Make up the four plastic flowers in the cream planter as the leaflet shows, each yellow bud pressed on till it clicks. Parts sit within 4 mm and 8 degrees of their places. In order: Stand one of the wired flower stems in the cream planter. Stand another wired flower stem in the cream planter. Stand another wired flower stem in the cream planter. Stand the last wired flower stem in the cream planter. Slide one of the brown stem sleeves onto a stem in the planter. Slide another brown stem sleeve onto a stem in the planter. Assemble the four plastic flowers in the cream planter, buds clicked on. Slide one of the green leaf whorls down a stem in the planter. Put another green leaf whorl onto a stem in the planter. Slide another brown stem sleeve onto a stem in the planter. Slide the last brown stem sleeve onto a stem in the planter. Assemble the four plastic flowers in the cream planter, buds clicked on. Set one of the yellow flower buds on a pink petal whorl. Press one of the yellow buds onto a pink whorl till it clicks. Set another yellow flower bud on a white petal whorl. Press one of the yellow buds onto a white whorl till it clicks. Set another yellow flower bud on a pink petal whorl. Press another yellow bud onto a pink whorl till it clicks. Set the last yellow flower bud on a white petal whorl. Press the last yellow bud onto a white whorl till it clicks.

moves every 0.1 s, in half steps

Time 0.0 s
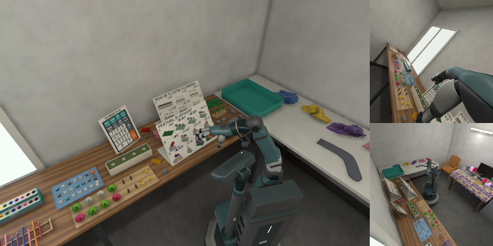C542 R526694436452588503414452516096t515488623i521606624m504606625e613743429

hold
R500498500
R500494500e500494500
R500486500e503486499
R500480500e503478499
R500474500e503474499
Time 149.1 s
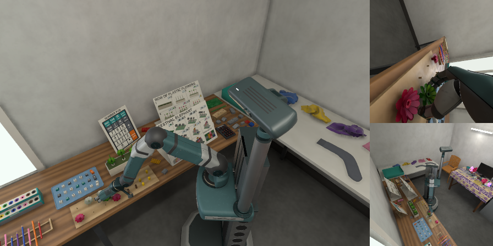C542 R380787424465585540417492445052t515514625i524581626m507580626e468668422

R499486502491508496500
R499486502487512494500t500501500
R499484502486514493500
R496484502485516494500
R496484502483518493500
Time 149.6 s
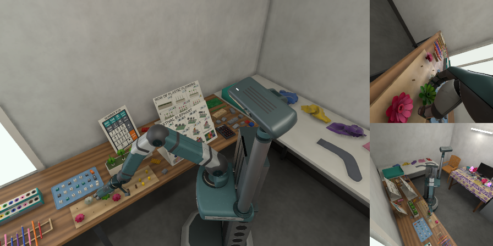C542 R380783424474591533411491456052t515514625i524581626m507580626e470665423

R498486503481518492500
R499488502482518490500
R499488502482520490500
R496488502481520492500
R498490503483520493500
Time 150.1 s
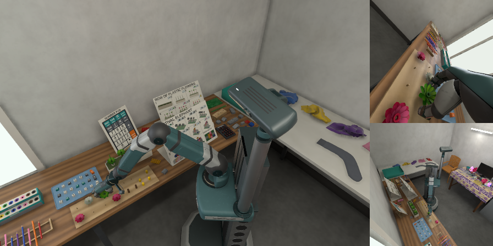C542 R380780424487597520404492475052t515514625i524581626m507580626e471664424

R498492503483520493500
R498494503483520493500
R498496503484520491500
R498496503486518493500
R498496503487516494500
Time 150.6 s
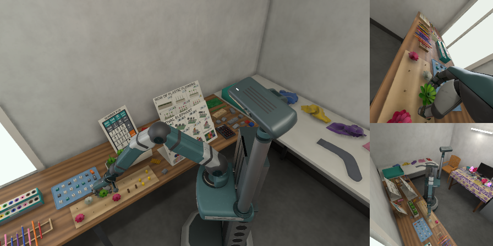C542 R380779424496600506400497494052t515514625i524581626m507580626e471663425

R499496502489514495500
R499498502491512496500
hold
R502500501498502499500
hold
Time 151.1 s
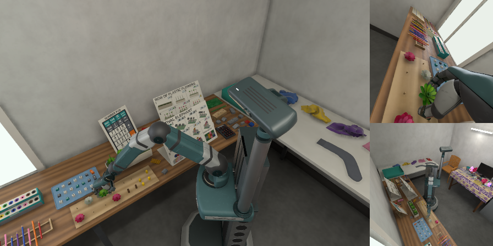C542 R379778424500600500400500503052t515514625i524581626m507580626e471664425

hold
hold
R502486504
R506472512500502500500
R517462529500506500500
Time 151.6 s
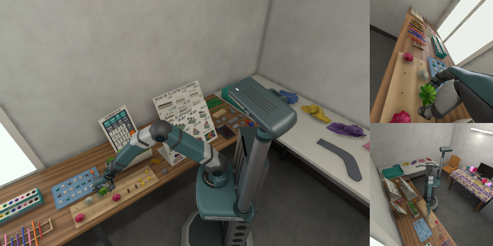C542 R381774426500600500400500505052t515514625i524581626m507580626e473662425

R524456546500508500500
R535452566500512500500
R543450578500516500500m500498500
R547452586500518500500
R547456591501518498500
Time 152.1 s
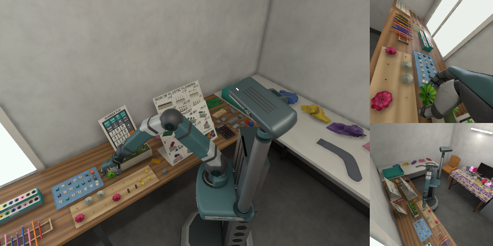C542 R392761445499600500402499518051t515514625i524581626m507579626e485651431

R548458592501518498500t500501500
R550458593501520498500
R549458595501520498500
R549460595501520498500
R549458595500520500500
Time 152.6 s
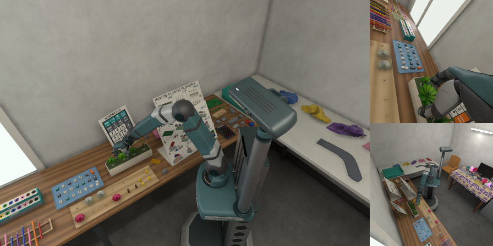C542 R405749470500600500407500536051t515514625i524581626m507578626e498644437

R550458593500522500500
R550458593500520500500
R551458594501520498500
R551460594501520498500
R550464593500522500500
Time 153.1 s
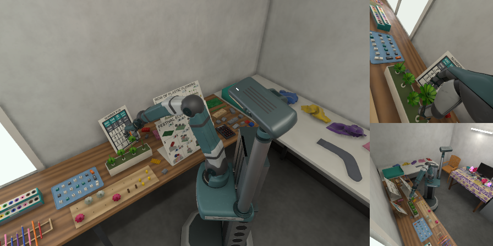C542 R418738494500600500416500554051t515514625i524581626m507578626e508641440

R547476584500520500500
R540490572501516498500
R526508547
R511520522501504498500
R504518508
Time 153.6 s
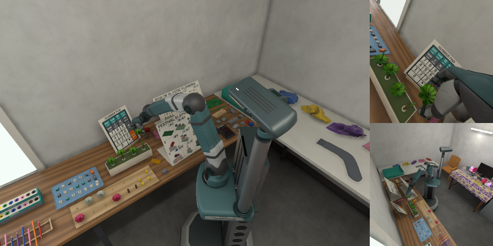C542 R425738507500600500422500563051t515514625i524581626m507578626e510641444

R502510504
R503504502
hold
hold
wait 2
R502520501
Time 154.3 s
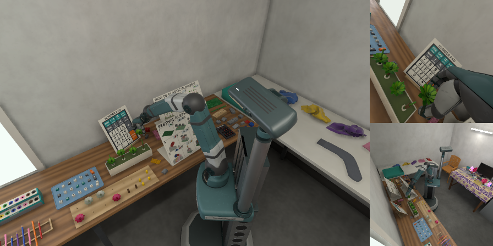C542 R426739507500600500422500563051t515514625i524581626m507578626e509641445

R502540504500502500500
R501552503
R500554500
R500540500
R500528500
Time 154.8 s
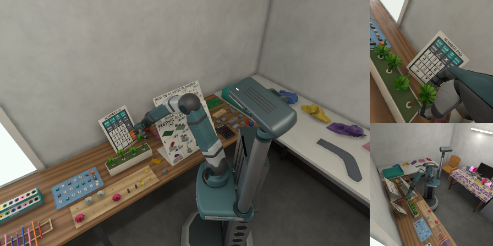C542 R426751508500600500422500563051t515514625i524581626m507578626e504644449

R500522500
R500522500
R500526500
R500530500
R500532500
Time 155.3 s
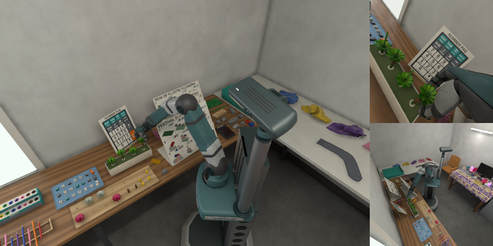C542 R426759508500600500422500563051t515514625i524581626m507578626e501647451

R500530500
R500522500
R500514500
hold
hold
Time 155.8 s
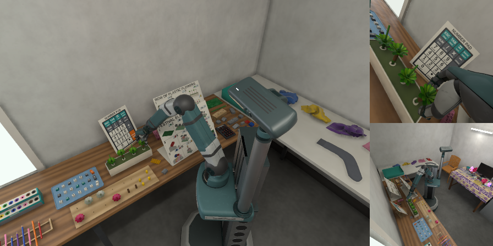C542 R426764508500600500422500563051t515514625i524581626m507578626e499649453

hold
hold
R500498500t500497500i500502500m500504500
R500496500t500493500i500505500m500508500
Rt500492500i500506500m500509500
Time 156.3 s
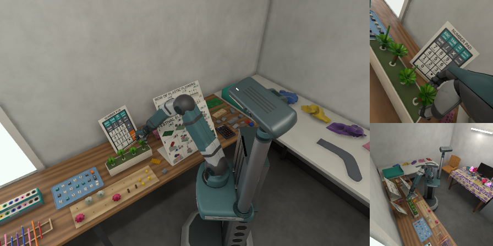C542 R426764508500600500422500563056t515512625i524583626m507582626e499649453

R500498500
R500496500
R500484500
R500472500
R500454500
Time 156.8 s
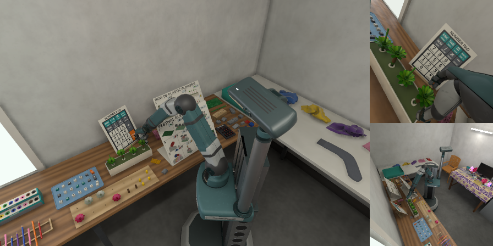C542 R426760508500600500422500563067t515506625i524587626m507588626e501647452

R499444494500498500500
R498448467500494500500
R497462437500490500500
R496484414500486500500
R493506405500482500500
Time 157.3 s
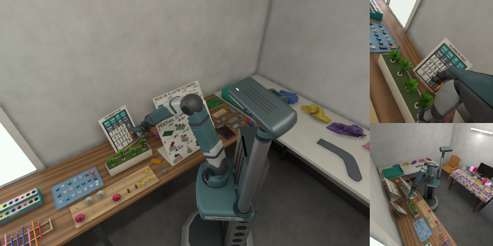C542 R426749496500600500418500557067t515506625i524587626m507588626e508641443

R491524401500480500500
R489532400498480499500
R488534402498480499500
R488534402500480500500
R489534400499480502500
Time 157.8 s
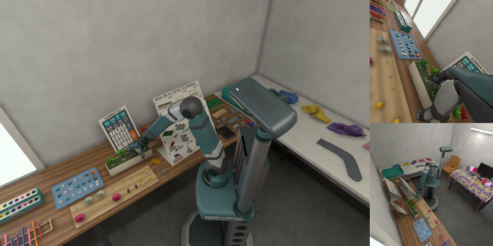C542 R423757470500600501409500540067t515506625i524587626m507588626e506640437

R492534399499478502500
R494534401498478499500
R493534405498478499500
R494536418500482500500
R497536434499486502500
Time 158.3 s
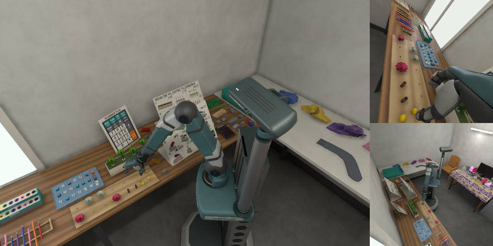C542 R421767446500600501402500522067t515506625i524587626m507588626e500642431

R499532460
R500528483498498499500
R499518494
R498508499
R498502499
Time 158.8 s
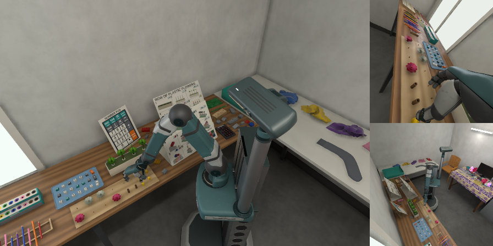C542 R421773440500600500402500518067t515506625i524587626m507588626e495645431

hold
R500500500
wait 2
R501504498t500511500i500490500m500488500
R501508498
R501512498t500510500i500490500m500488500
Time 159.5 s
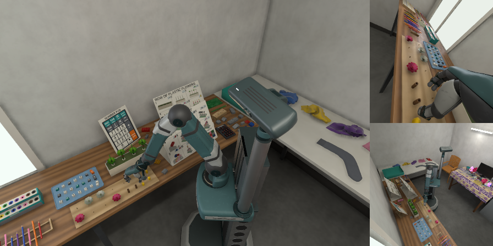C542 R421774440500600500402500518048t515515625i524578626m507578626e494645431

R503516499t500510500i500487500m500487500
R502522501t500510500i500492500m500494500
R500524500t500509499i500493499m500494499
R500526500t500500499i500497499
R500526500t500499500i500497500m500497500
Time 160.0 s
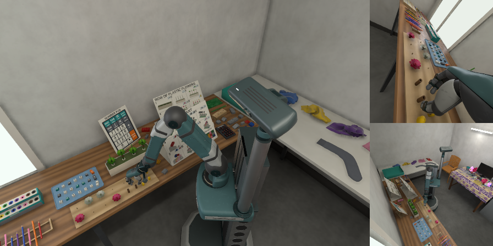C542 R421781440500600500402500518028t515524624i524567625m507567625e489648432

R500526500t501500500i499500500m499500500
R500524500t500502500m500501500
R500522500t500504500i500499500m500499500
R500520500t500501500
R500516500
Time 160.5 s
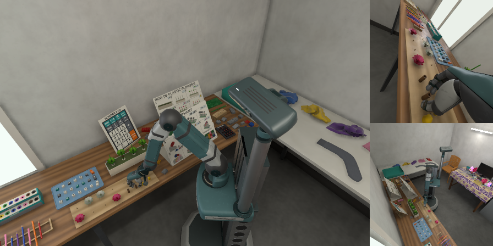C542 R421787440500600500402500518025t515526624i524566625m507566625e484652433

R500510500t500501500
R500506500
hold
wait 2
R500500500t500505500i500495500m500495500
hold
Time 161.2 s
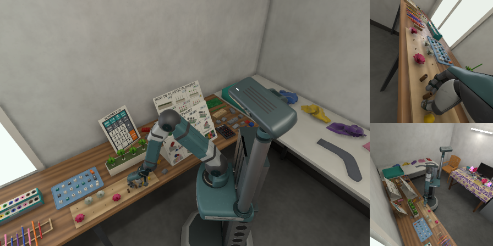C542 R421788440500600500402500518022t515528624i524565625m507565625e482653433

Ri500495500m500495500
Rt500504500i500494500m500495500
Rt500504500i500495500m500495500
Rt500504500i500494500m500495500
Rt500504500i500494500m500495500
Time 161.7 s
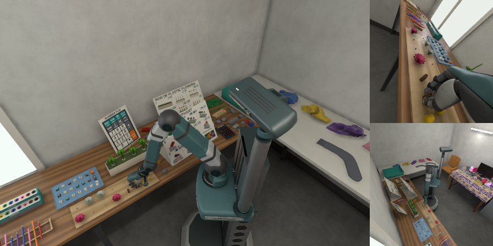C542 R421788440500600500402500518007t515535624i524556626m507557626e482654433

Rt500504500i500494500m500494500
Rt500502499i499498499m500499499
Rt500506498i499497498m499498498
Rt501510497i498497498m499496497
Rt501509497
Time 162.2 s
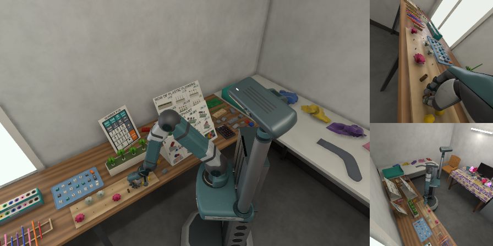C542 R421788440500600500402500518003t515536624i524554626m506555625e482654433

R500494500t501509497i499495498m500495498
R500486500
R499470502i499494498
R495452504
R485440514500502500500
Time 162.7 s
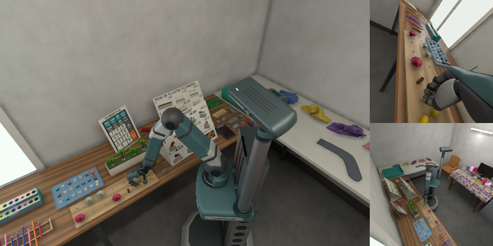C542 R421782440500600500402500518002t516537624i524554626m506554625e487650432

R466434532500506500500
R449434545500508500500
R441434554500508500500
R438434557500508500500
R437436559500508500500
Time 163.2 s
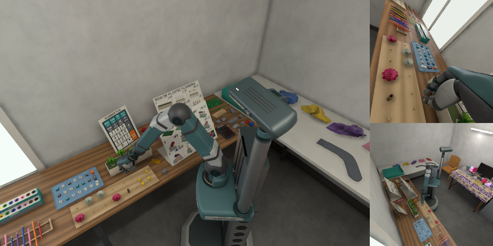C542 R408763452500600500403500525002t516537624i524553626m506554625e494646434

R436438560502508501500
R436438560502508501500
R437438559500508500500
R436438558500506500500
R440446555502506501500
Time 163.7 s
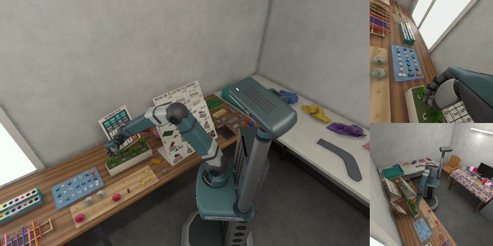C542 R392748467501600500405501531002t516537624i524553626m506554625e490649438

R447458551502506501500
R461480539t499508498
R479506520
R493518507
R499514502
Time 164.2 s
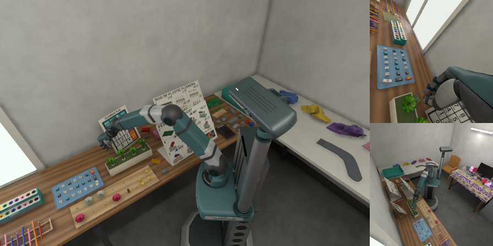C542 R381742477500600500406500534002t515537624i524553625m506554625e485654442

hold
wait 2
R500500500
hold
hold
R497510498
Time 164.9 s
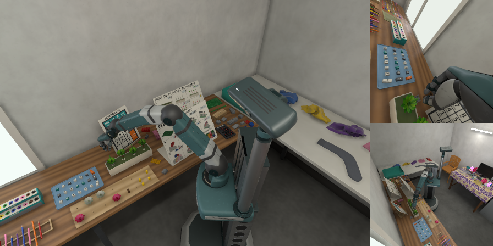C542 R381744477500600500406500534002t515537624i524553625m506554625e484654442

R493520495
R493526495500500500500
R498528499
R500524500
R500520500
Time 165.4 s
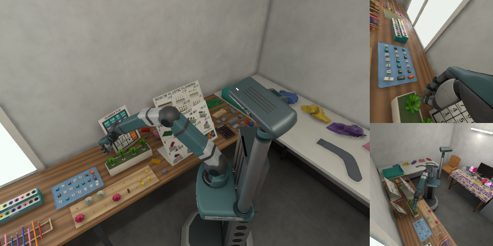C542 R380750476500600500406500534002t515537624i524553625m506554625e482656443

R500522500
R500524500
R500532500
R500542500
R500548500
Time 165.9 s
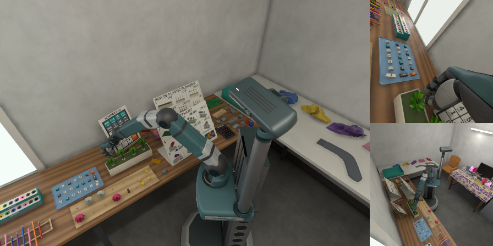C542 R380760476500600500406500534002t515537624i524553625m506554625e479659444

R502546501
R502530501
R500516500
hold
Rt501509497
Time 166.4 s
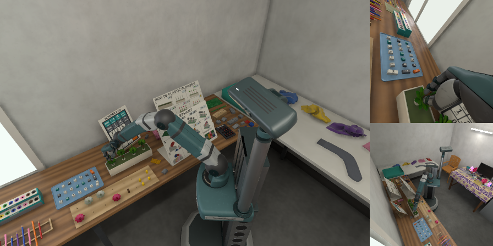C542 R380766476500600500406500534002t515537624i524553625m506554625e476662445

hold
hold
Rt500504499i499498499m500498499
R500496500t499500500i500499500m500499500
R500486500t500498500i500502500m500502500
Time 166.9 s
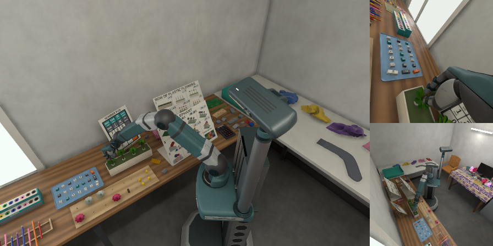C542 R380765476500600500406500534004t515536625i524554626m506555626e476662445

R500472500t500496500i500504500m500504500
R500454500t500490499i502515500m500512499
R502442497t500489500i500515500m500513500
R513438482500498500500t500494500i499509500m500508500
R525444464500496500500
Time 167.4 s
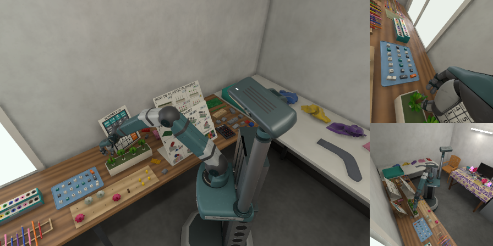C542 R382751473500600500406500533028t515526624i524568626m506568625e482656442

R540474442500492500500i499499500
R552510429500490500500i500499500
R555532421498490499500
R554538423498488499500
R552542424500488500500
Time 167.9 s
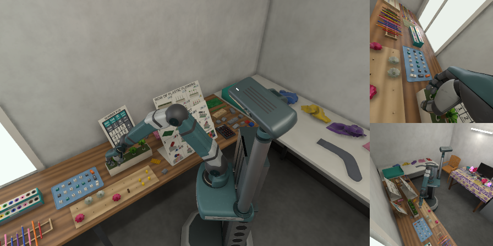C542 R396756454499600500403499524027t515526624i524567626m506568625e491648435

R552546424498488499500
R551546426499488497500
R550544428498486499500
R543540438500488500500
R536538452500490500500
